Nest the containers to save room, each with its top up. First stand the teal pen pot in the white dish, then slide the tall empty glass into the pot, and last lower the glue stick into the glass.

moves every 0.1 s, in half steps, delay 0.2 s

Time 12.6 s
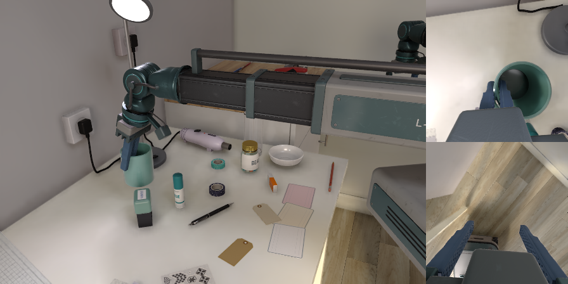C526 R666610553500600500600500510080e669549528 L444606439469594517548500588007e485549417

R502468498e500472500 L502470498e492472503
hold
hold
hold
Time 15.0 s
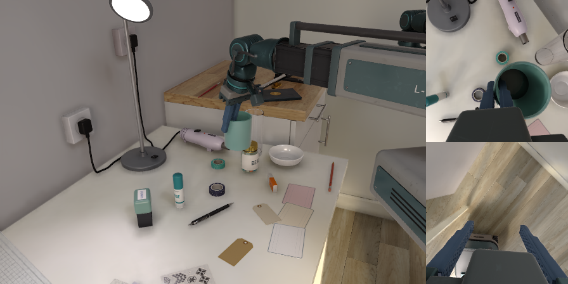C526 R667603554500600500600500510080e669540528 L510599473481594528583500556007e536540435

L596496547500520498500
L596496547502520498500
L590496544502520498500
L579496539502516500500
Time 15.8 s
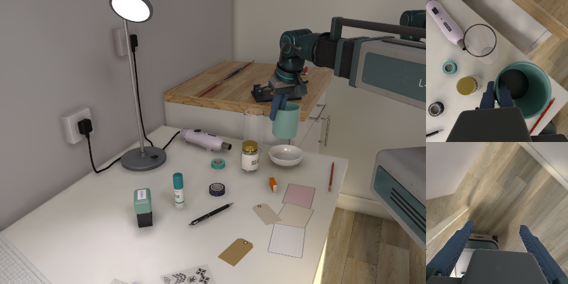C526 R667603554500600500600500510080e669540528 L546599491488594532594500533007e562540447

hold
hold
hold
hold
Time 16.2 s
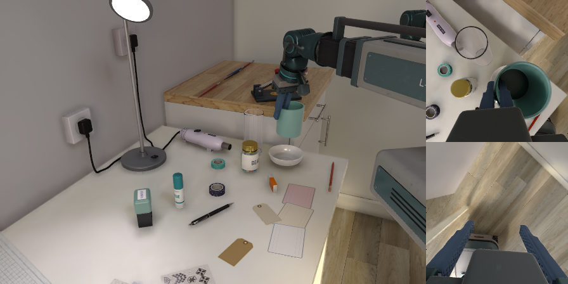C526 R667603554500600500600500510080e669540528 L548599492490594533595499532007e564540448

L495498493498500500500
L491498489
L493498491
L497496494
L500496498500500500500
hold
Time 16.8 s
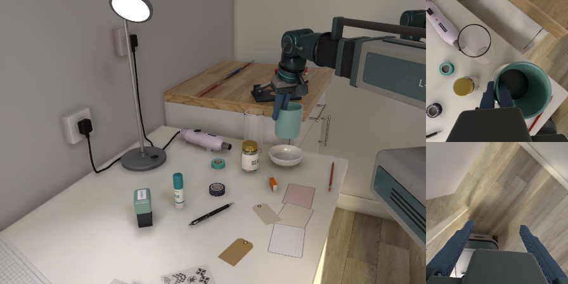C526 R667603554500600500600500510080e669540528 L546599491489594532595500532007e563540448

hold
hold
R500500498 L502500498
R500512498e500516500 L502512498e500516502
R500530498e500532500 L500530498e498532502
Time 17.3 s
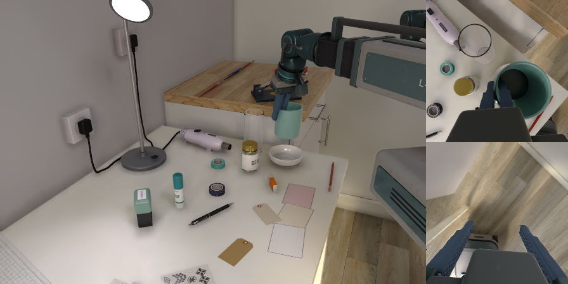C526 R667603554500600500600500510080e669540528 L546599491489594531595500532007e562540448

R502546498e500544500 L500546498e496544504
R502556498e500548500 L500556498e497548508
R502556498e500546500 L502554498e497546508
R500556498e500546502 L502554498e499546506
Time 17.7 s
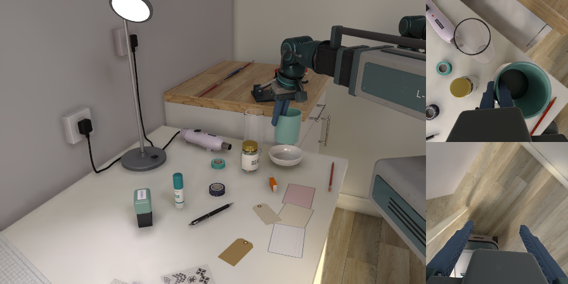C526 R666609554500600500600500510080e669546527 L546605491489594531595500532007e562546448

R500556500e500546502 L502552498e498546504
R500548500e500546502 L500544498e500546500
R502532498e500536500 L500530498e502536496
hold
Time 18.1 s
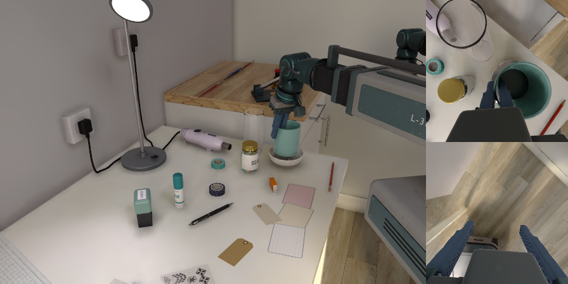C526 R667619554500600500600500510080e669556528 L546616491490595530595500532007e562556448

hold
hold
hold
hold
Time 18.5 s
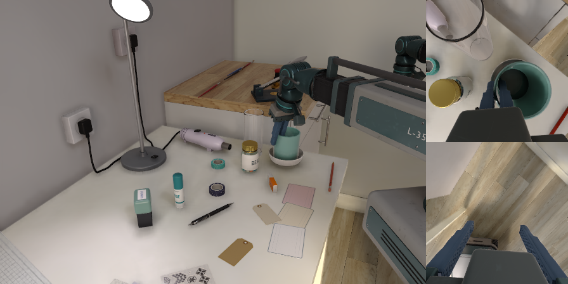C526 R667623553500600501600500510080e669560527 L546620490489594531595500532007e562560448

hold
R500498498 L502498498
R500500498 L502500498
R500502500 L502502500
R500504500 L500504500
R500506498 L500506498
R502506498 L500506498
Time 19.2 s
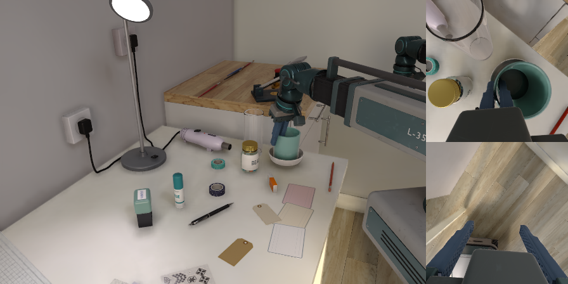C526 R667624554500600500600500510080e669561528 L546620491489594531595500532007e563561448

R500496498 L500496498
hold
hold
hold
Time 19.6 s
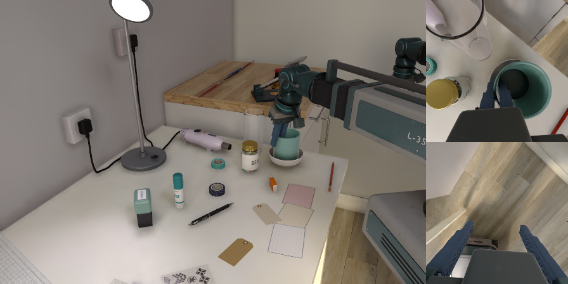C526 R667625553500600501600500510080e669562528 L546621491490594532595499532007e562562447

hold
L502496498500500500519
hold
hold
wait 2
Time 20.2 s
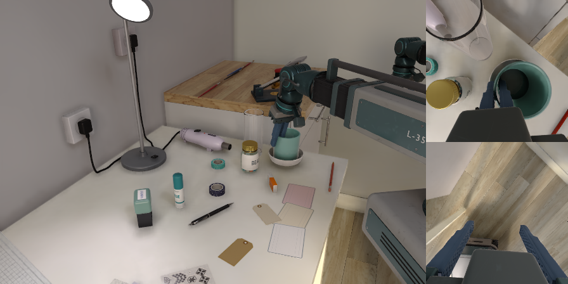C526 R666625554500600500600500510080e669562528 L546621491489594531595500532007e563562448

hold
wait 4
R502490500 L500490500
R502476500e500480502 L500476500e498480500
R500458498e500464500 L500458498e500464498
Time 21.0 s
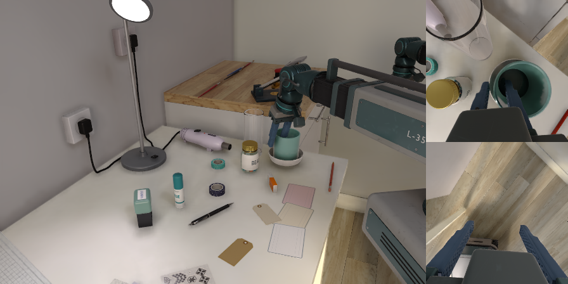C526 R666625554500600500600500510080e669562528 L546621491489594531595500532026e563562448

R500444498e500454500 L502446498e502454496
R500436498e500452500 L502438498e503452492
R502436498e500454500 L500438498e503454492
R502440498e500454500 L500440498e500454496
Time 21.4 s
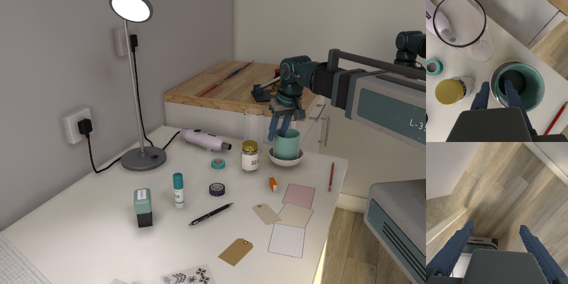C526 R666618554500600500600500510080e669555528 L546615491489594532595500532026e562555448

R500448498e500454500 L500452498498500498500e496454504
R500466498e500470502 L502470498e497470506
hold
hold
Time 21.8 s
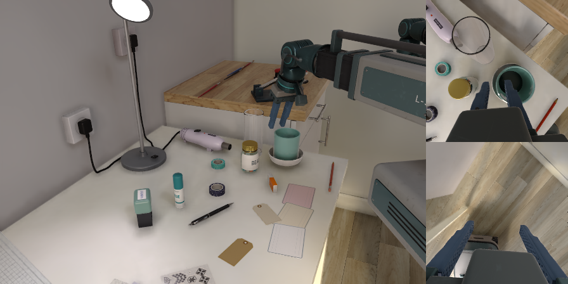C526 R667608554500600500600500510080e669545528 L546604491489594532595500532026e562545447

hold
hold
L489492511506498503540
L477486527515496504540
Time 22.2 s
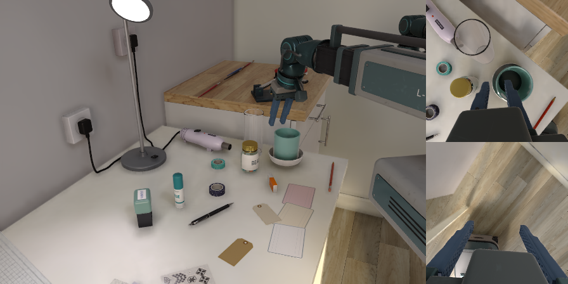C526 R666607553500600500600500510080e669544527 L546603491490594532595500532026e562544448

L463478545521494508540
L454472558525490509540
L447472567523488509540
L444476569517488508533
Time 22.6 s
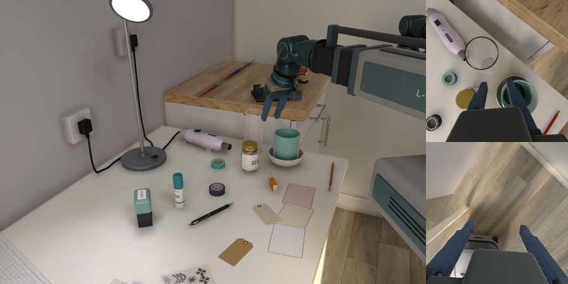C526 R666607553500600500600500510080e669544527 L541601498485590541594500535040e561544449

L452484556511492507500
L466490536506494503500
L482492518
hold
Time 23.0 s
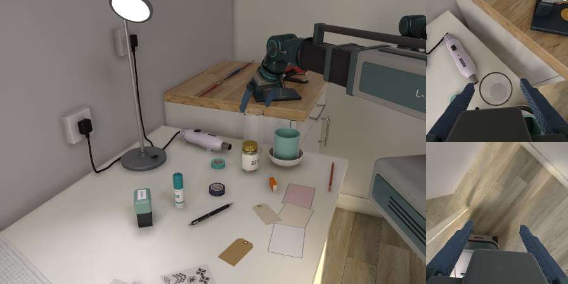C526 R666607554500600500600500510080e669544527 L531597511478584549591500541080e555544456

hold
hold
hold
R500498500 L502498498
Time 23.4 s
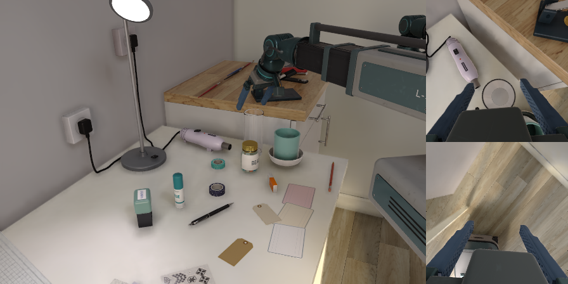C526 R666607553500600500600500510080e669544527 L529597512477584549591500542080e554544459

R500508500e500510502 L502506498e502510500
R502524498e500526502 L500524498e500526502
R502540498e500540500 L500540498e498540504
R502550498e500548500 L500550498e499548506
R500552500e500546502 L502552498e499546506
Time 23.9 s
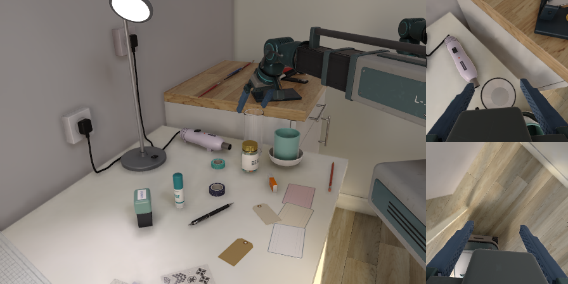C526 R667611553500600500600500510080e669546528 L529600512477584549591500542080e554546458

R500548498e500546502 L502546498e500546504
R500536498e500540500 L500534498e502540498
R500518498 L500516498e502522500
hold
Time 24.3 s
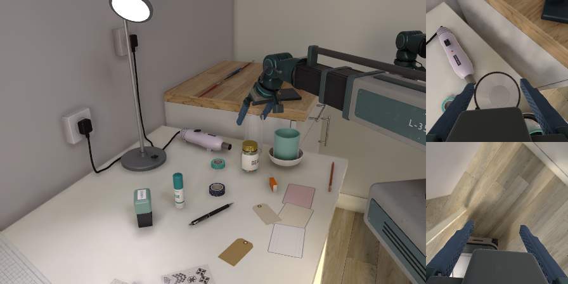C526 R666621554500600500600500510080e669557528 L529611512477584549591500542080e554557459

hold
hold
hold
L502496500500500500478
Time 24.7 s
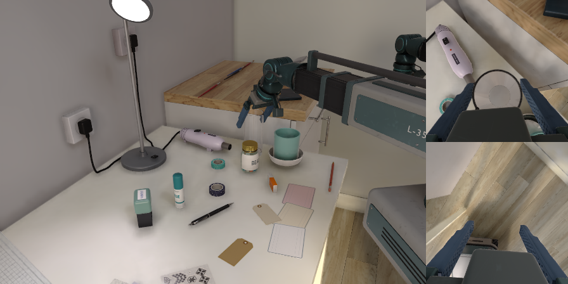C526 R666622554500600500600500510080e669559528 L529612512477584549591500542080e554559458

hold
L500496498
hold
L500496498
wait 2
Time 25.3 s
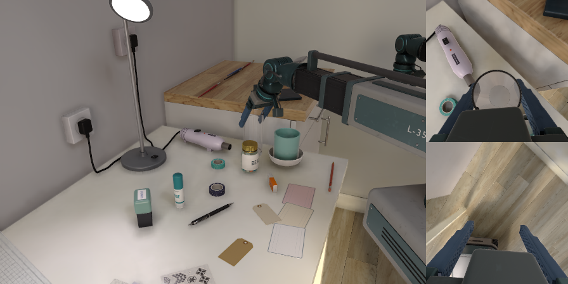C526 R666622554500600500600500510080e669559528 L529612512477584549591500542063e554559458

L502496498500500500494
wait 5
R502488498e500492500 L500488500e500492502
R502474498e500478500 L500474500e500478502
R502458498e500462502 L500458498e500462500
R500446498e500456502 L502444496e502456496
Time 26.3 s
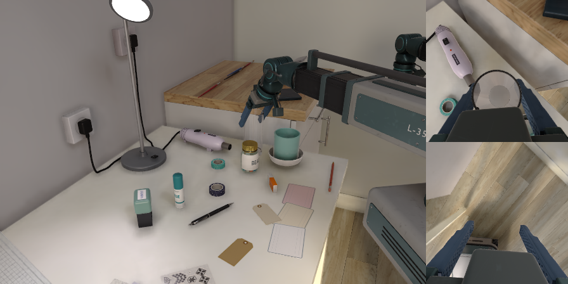C526 R666621554500600500600500510080e669559528 L529611512477584549591500542063e554559458

R500436498e500452502 L502434496e505452491
R500436498e500454502 L502436498e505454493
R502436498e500454502 L500440500e502454498
R502436500e500454502 L500442500e500454500
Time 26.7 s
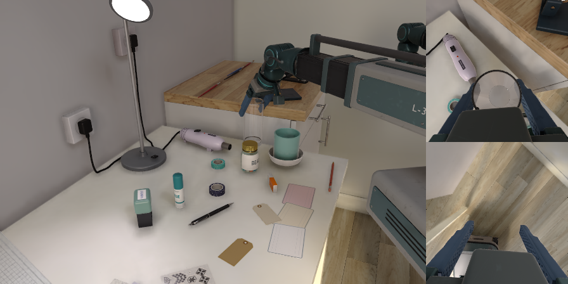C526 R666612554500600500600500510080e669550528 L529601512476583551591500542063e554550458

R502438500e500454502 L502442498e500454500
R500436498e500454502 L502440496e502454498
R500438498e500454500 L502442498e502454500
R500444498e500454500 L500448498e498454504
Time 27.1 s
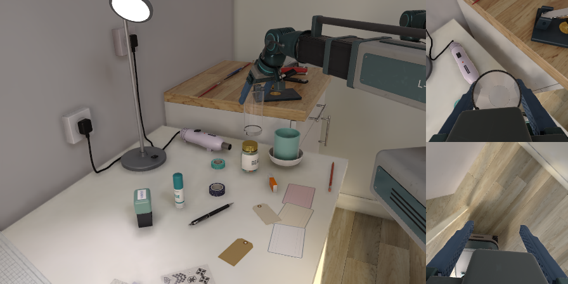C526 R667602554500600500600500510080e669540528 L529591512476583551591500542063e554540458

R502454498e500458502 L500458498e497458508
R502472498 L502474498
L502490498
hold
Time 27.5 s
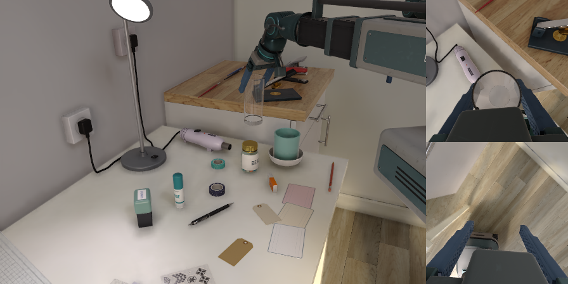C526 R666593554500600500600500510080e669530528 L529582512477584549591500542063e554530458

hold
hold
L518496486500502500500
L539496473500504500500
L562496459500506500500
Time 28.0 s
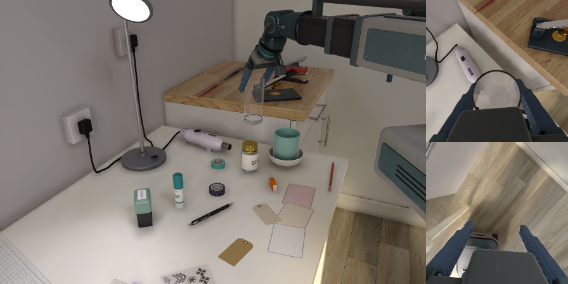C526 R666593554500600500600500510080e669530528 L529582512477584549591500542063e554530458

L575496451500508500500
L580496446500510500500
L578496447500510500500
L564496458500508500500
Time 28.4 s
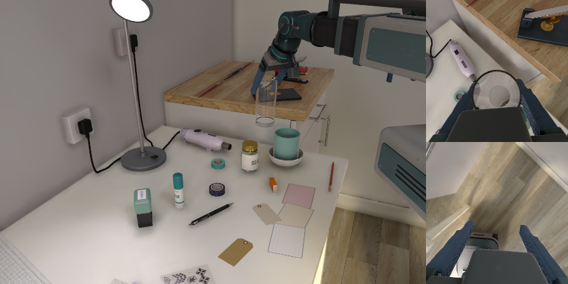C526 R667593554500600500600500510080e669530528 L540582505479584550592500539063e562530450

L545496471500506500500
L522498485
hold
hold
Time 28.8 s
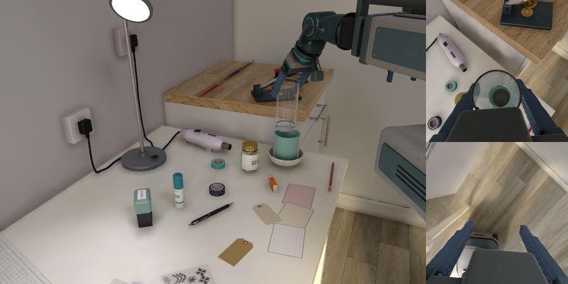C526 R667593554500600500600500510080e669530528 L553582496481584551594500534063e572530440

R500498498
R500506498e500510500 L502504498e500510500
R500520498e500524500 L502520498e500524500
R502538498e500538500 L502538498e500538502
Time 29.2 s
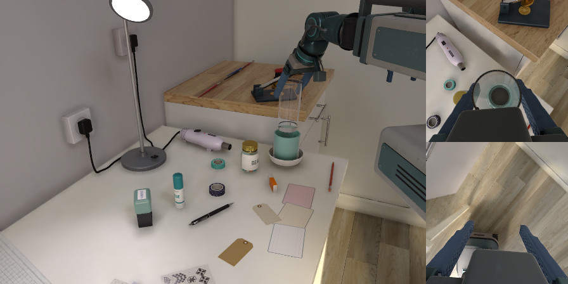C526 R666593554500600500600500510080e669530528 L554582496482584551594500533063e573530440

R502550498e500546500 L500550498e497546506
R502556498e500548502 L500556498e497548508
R500558498e500548502 L500556496e497548506
R500556498e500546502 L502552498e498546502
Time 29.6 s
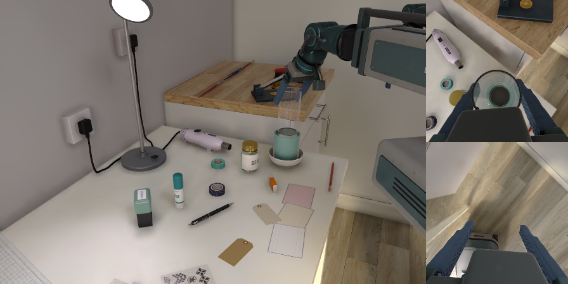C526 R667599554500600500600500510080e669536528 L554589496482584551594500533063e573536440

R500556498e500546502 L502550498e500546502
R502554498e500546502 L502548498e500546500
R502546500e500546502 L500540498e502546496
R500530500e500534502 L500524498e502534496
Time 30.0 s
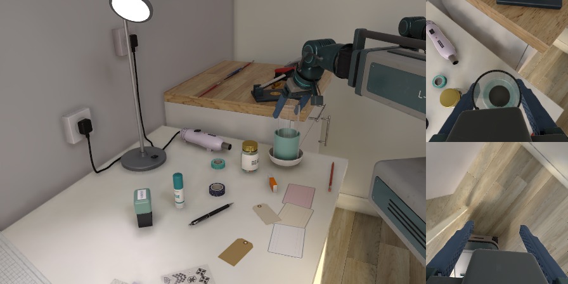C526 R666609554500600500600500510080e669547528 L554600496482585550594500533063e573547441

R500510498
hold
hold
L502496498
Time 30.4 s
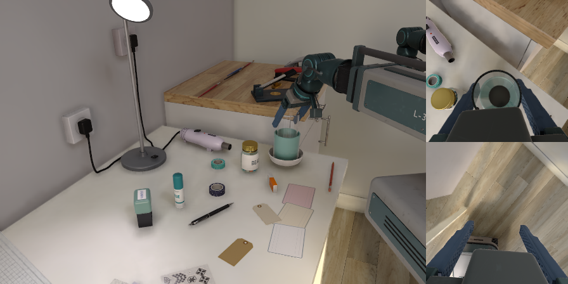C526 R666616554500600500600500510080e669553528 L554606496482584552594500533063e573553440

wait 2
L500498498
R500500498 L500500498
R500504498 L502502498
R500506498 L502504498
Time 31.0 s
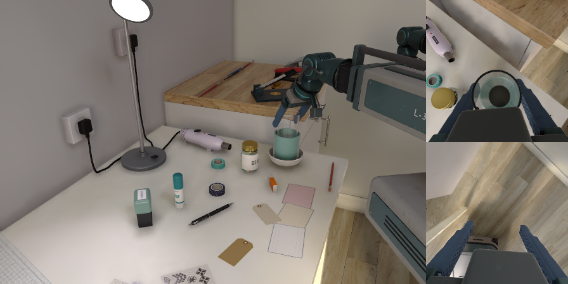C526 R666616554500600500600500510080e669553528 L554606496482584551594500533063e573553440

R502506500 L502506498
R502506500 L500506498
R502506498 L500506498
R500496498e500500500 L500496498e500500500
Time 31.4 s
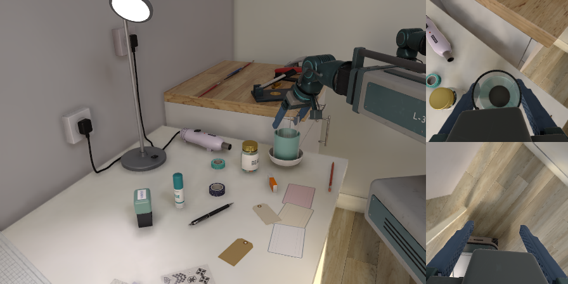C526 R666618554500600500600500510080e669555528 L554607496482584552594500533063e573555440

hold
hold
hold
L502496498
